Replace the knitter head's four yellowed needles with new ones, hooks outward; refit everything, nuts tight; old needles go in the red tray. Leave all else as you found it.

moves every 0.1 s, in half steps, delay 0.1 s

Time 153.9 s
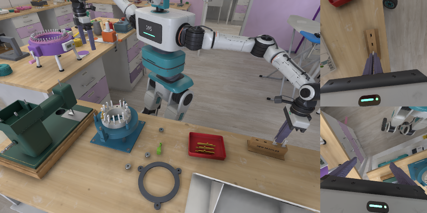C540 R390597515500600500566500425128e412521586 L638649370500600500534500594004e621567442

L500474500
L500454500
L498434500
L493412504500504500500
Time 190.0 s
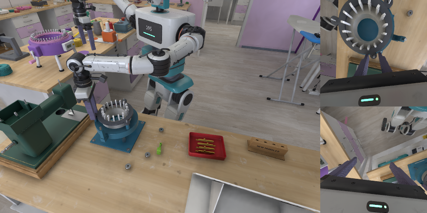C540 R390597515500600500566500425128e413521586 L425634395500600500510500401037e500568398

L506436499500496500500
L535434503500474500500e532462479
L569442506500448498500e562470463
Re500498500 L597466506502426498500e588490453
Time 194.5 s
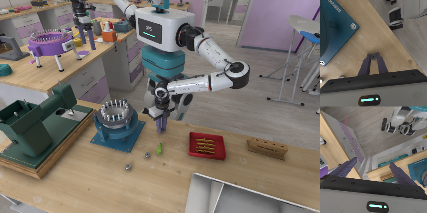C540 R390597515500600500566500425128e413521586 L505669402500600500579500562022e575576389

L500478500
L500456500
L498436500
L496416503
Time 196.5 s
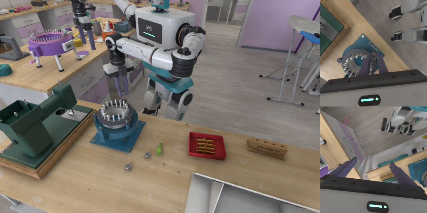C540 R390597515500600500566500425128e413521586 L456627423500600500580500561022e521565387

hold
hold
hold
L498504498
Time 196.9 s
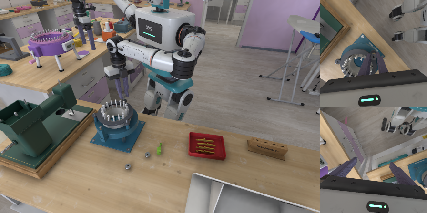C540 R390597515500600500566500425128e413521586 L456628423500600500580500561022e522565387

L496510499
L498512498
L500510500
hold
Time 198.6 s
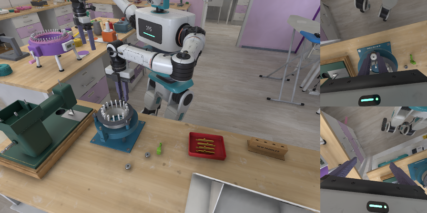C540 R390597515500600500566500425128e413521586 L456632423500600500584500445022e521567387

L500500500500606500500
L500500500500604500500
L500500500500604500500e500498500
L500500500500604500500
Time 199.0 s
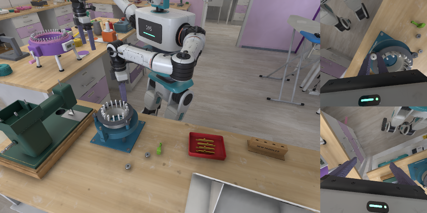C540 R390597515500600500566500425128e413521586 L456632423500600500528500404022e521567387

L500500500500604500500
L500500500500606500500
L500500498500606500500e500496500
L500500498500604500500
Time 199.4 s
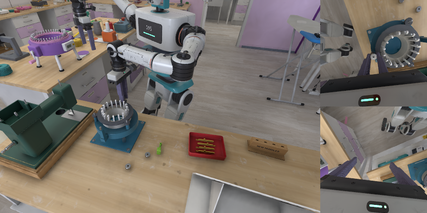C540 R390597515500600500566500425128e413521586 L456632423500600500442500418022e522567387

L500500498500604500500
L500500498500604500500
L500500498500604500500e498492500
L500498498500604500500
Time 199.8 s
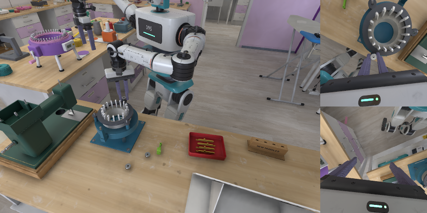C540 R390597515500600500566500425128e413521586 L456632423500600500401500484022e522567387

L500498498500604500500
L500498498500606500500
L500498498500606500500
L500498498500604500500e498494500
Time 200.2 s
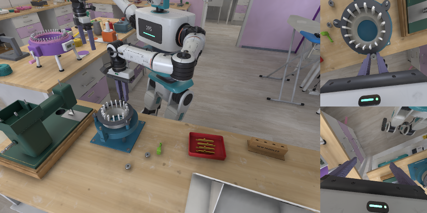C540 R390597515500600500566500425128e413521586 L456632423500600500420500561022e522567387

L500498498500604500500
L500498498500604500500
L500498498500604500500
L500498498500598500510
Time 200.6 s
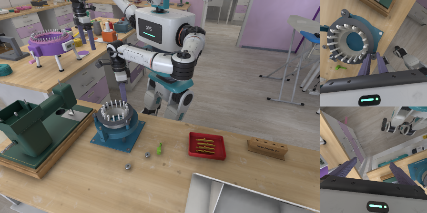C540 R390597515500600500566500425128e413521586 L456632423500600500488500599022e522567387

L500498498500562500508e498492500
L500498498500522500500
hold
hold
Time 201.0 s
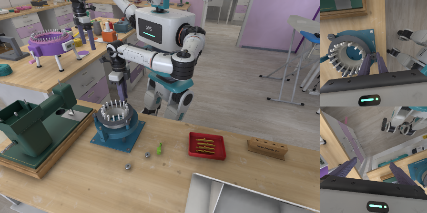C540 R390597515500600500566500425128e413521586 L456632423500600500526500597026e521566387

hold
L500500502500492500500
L500500502500456500500
L500500500500418500500
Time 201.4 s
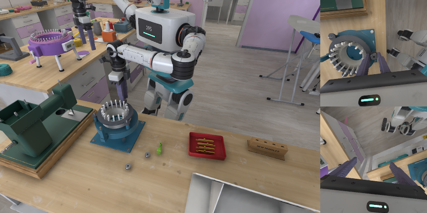C540 R390597515500600500566500425128e413521586 L456632423500600500518500598030e522566387

L500502500500400500500
L500502500500398500500
L500500500500398500500e500498500
L500500500500398500500
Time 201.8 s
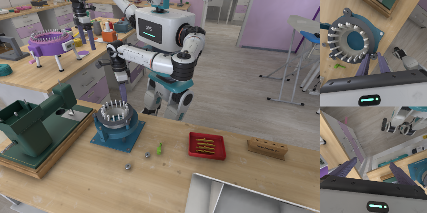C540 R390597515500600500566500425128e413521586 L456632423500600500447500585030e522567387

L500500500500398500500
L500500500500398500500e498494500
L500500500500398500500
L500500500500398498500
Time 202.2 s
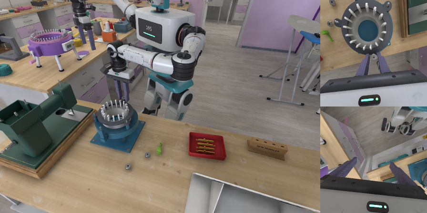C540 R390597515500600500566500425128e413521586 L456632423500600500402500522030e522566387

L500500500500396498500
L500500500500396500500
L500500502500398500500
L500500500500398500500e500498500
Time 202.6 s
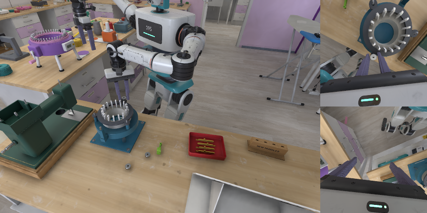C540 R390597515500600500566500425128e413521586 L456632423500600500416500446030e522567387

L498500500500398500500
L500500500500398500500
L500500500500398500500e498494500
L500500500500398500500
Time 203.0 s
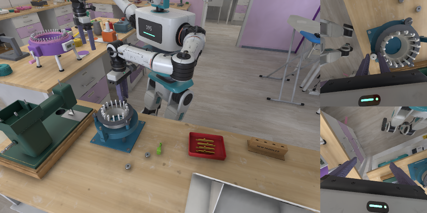C540 R390597515500600500566500425128e413521586 L456632423500600500469500405030e522567387

L500500500500398500500
L500500500500398500500
L500500500500398500500
L500500500502398500500e500498500
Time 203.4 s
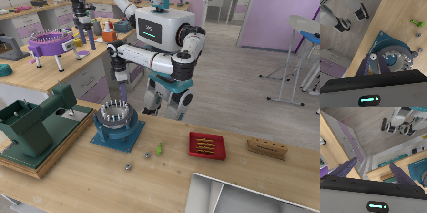C540 R390597515500600500566500425128e413521586 L456632423500600499553500415030e521567387

L500500500502398500500
L500500500500398500500
L500500500500398500500
L500500500500398500500e500498500
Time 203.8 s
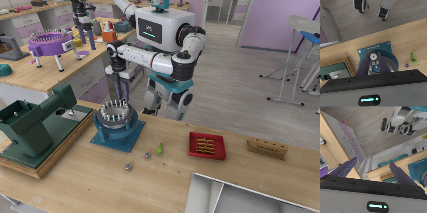C540 R390597515500600500566500425128e413521586 L456632423500600500597500478030e521568387

L500500500500396500500
L500500500500404500500
L500500500500442500500
L500498500500480500500
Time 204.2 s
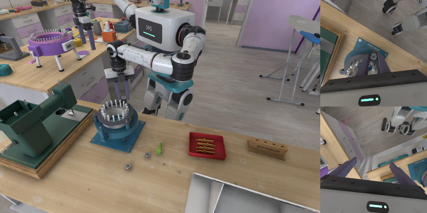C540 R390597515500600500566500425128e413521586 L456632423500600500588500548030e521568387

hold
L500500500500500500470
hold
hold
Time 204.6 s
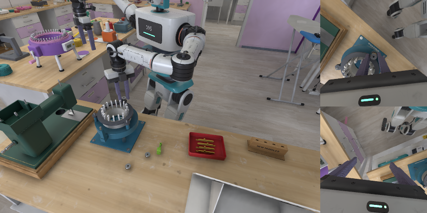C540 R390597515500600500566500425128e413521586 L456632423500600500586500551030e521568387

hold
hold
hold
L500500500500544500500
L500500500500588500500e498492500
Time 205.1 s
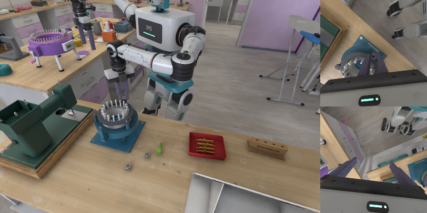C540 R390597515500600500566500425128e413521586 L456632423500600500588500547022e521568387

L500500500500602500500
L500500500500602502500
L500500500500602502500
L500500500500602500500
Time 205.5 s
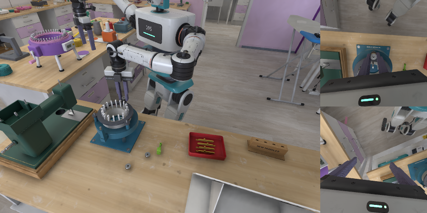C540 R390597515500600500566500425128e413521586 L456632423500600500596500472022e521567387

L500500500500602500500e498494500
L500500500500604500500
L500500500500604500500
L500500500500602500500
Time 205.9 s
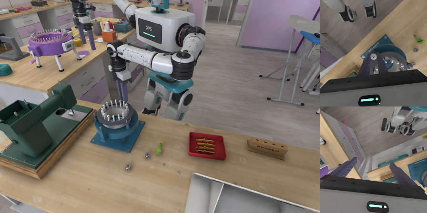C540 R390597515500600500566500425128e413521586 L456632423500600500548500412022e521567387

L500500500500602500500
L500500500500602500500e500496500
L500500500500602500500
L502500498500602500500
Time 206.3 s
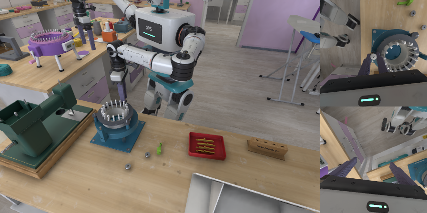C540 R390597515500600500566500425128e413521586 L456632423500600500472500404022e521567387

L502500498500602500500
L500500498500602500500e500498500
L500500498500602500500
L500500498500602500500
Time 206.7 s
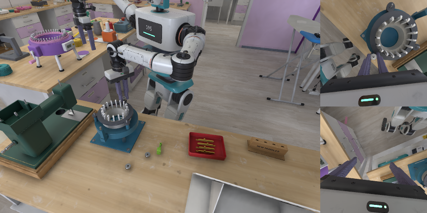C540 R390597515500600500566500425128e413521586 L456632423500600500412500452022e521567387

L500500498500604500500e500498500
L500500498500604500500
L500500498500602500500
L500500498500602500500e500498500
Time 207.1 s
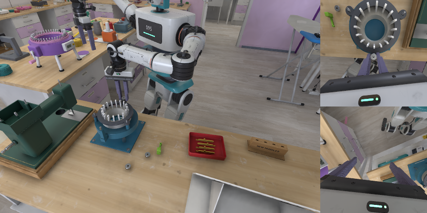C540 R390597515500600500566500425128e413521586 L456632423500600500404500528022e522567387

L500500498500602500500
L500500498500602500500
L500500498500602500500
L500498498500602500500e498492500
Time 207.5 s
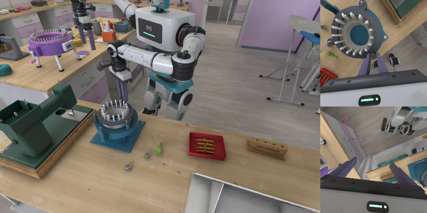C540 R390597515500600500566500425128e413521586 L456632423500600500452500588022e522567387

L500498498500602500500
L498498498500596500510
L498498498500560500508
hold
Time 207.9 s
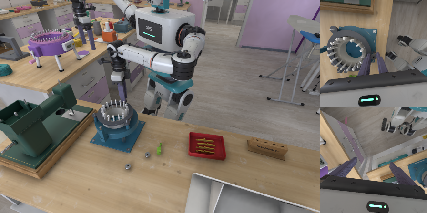C540 R390597515500600500566500425128e413521586 L456632423500600500522500598022e522567387

hold
L500500502500492500500
L502502502500456500500
L502502500500418500500
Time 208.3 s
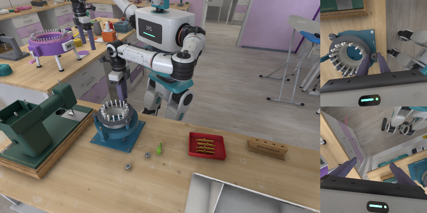C540 R390597515500600500566500425128e413521586 L456632423500600500518500598030e522567387

L500500500500400500500e498494500
L500500500500398500500
L500500500500398500500
L500500500500398500500
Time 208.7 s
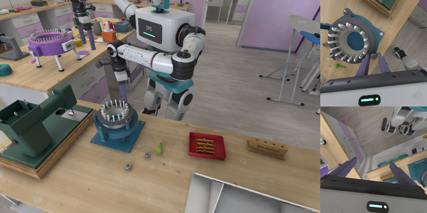C540 R390597515500600500566500425128e413521586 L456632423500600500455500589030e522566387

L500500500500398500500
L500500500500398500500e498494500
L500500500500398500500
L500500500500398500500
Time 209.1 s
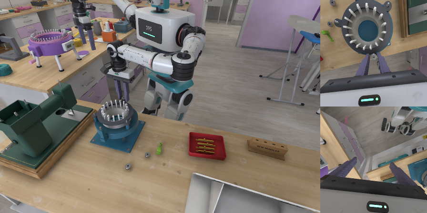C540 R390597515500600500566500425128e413521586 L456632423500600500402500522030e522566387

L500500500500396500500
L500500500500396500500
L500500502500398500500e498494500
L500500500500398500500
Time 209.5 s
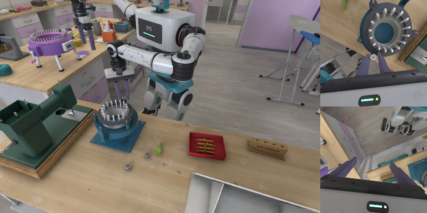C540 R390597515500600500566500425128e413521586 L456632423500600500416500446030e522567387

L500500500500398500500
L500500500502398500500
L500500500502398500500
L500500500500398500500e498494500
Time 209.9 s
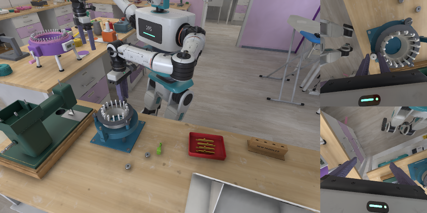C540 R390597515500600500566500425128e413521586 L456632423500600500478500402030e522567387

L500500500500398500500
L500500500500398500500
L500500500500398500500
L500500500500398500500
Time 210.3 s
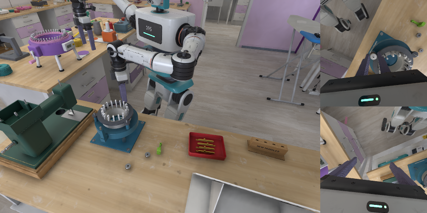C540 R390597515500600500566500425128e413521586 L456632423500600500553500415030e522567387

L500500500500398500500e498494500
L500500500500404500500
L500500500500440500500
L500500500
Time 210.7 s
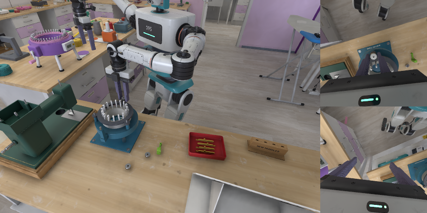C540 R390597515500600500566500425128e413521586 L456632423500600499596500472030e521567387

hold
L500500500500500500470
hold
hold
hold
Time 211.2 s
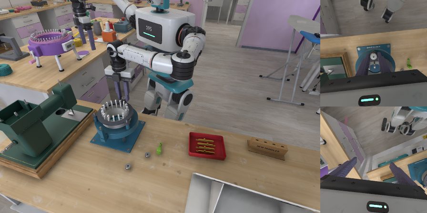C540 R390597515500600500566500425128e413521586 L456632423500600499597500475030e521567387

hold
hold
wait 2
L500500500500544500500
L500500500502588500500
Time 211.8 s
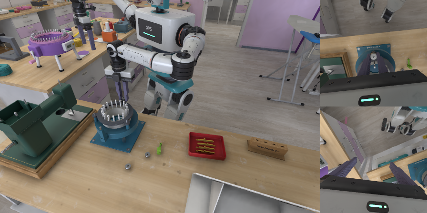C540 R390597515500600500566500425128e413521586 L456632423500600499596500471022e521567387

L500500500502602500500
L500500500500602500500e500496500
L500500500500602500500
L500500500500602500500
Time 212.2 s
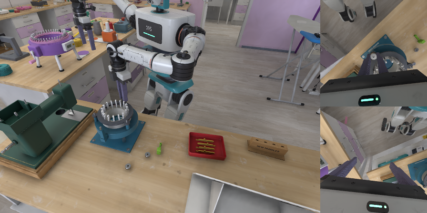C540 R390597515500600500566500425128e413521586 L456632423500600500548500412022e521567387

L502500500500602500500
L502500500500602500500
L502500500500602500500e500496500
L502500498500604500500
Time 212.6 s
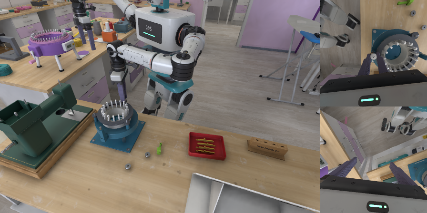C540 R390597515500600500566500425128e413521586 L456632423500600500472500404022e521567387

L502500498500604500500
L502500498500602500500
L502500498500602500500e500494500
L502500498500602500500
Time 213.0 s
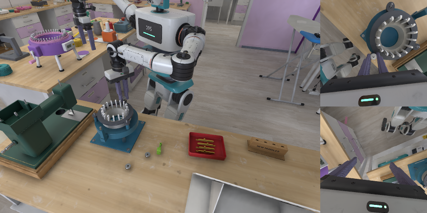C540 R390597515500600500566500425128e413521586 L456632423500600500412500452022e521567387

L500500498500602500500
L500500498500602500500
L500498498500602500500
L500498498500602500500e500496500
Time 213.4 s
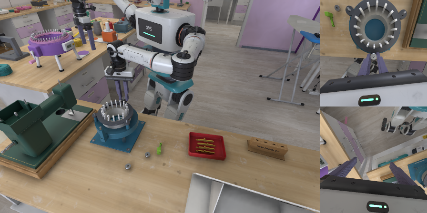C540 R390597515500600500566500425128e413521586 L456632423500600500402500518022e521567387

L500498498500602500500
L500498498500602500500
L500498498500602500500e498494500
L498498498500602500500
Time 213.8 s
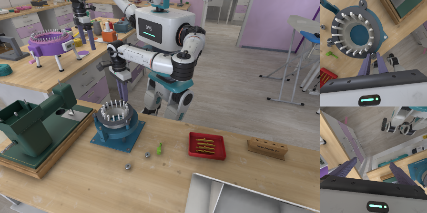C540 R390597515500600500566500425128e413521586 L456633423500600500452500588022e522567387

L498498498500602500500
L498498498500596500510
L498498498500560500508
L498498498500520500500
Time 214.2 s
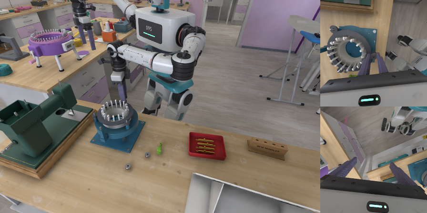C540 R390597515500600500566500425128e413521586 L456633423500600500521500598022e522567387

hold
hold
hold
L500500502500492500500
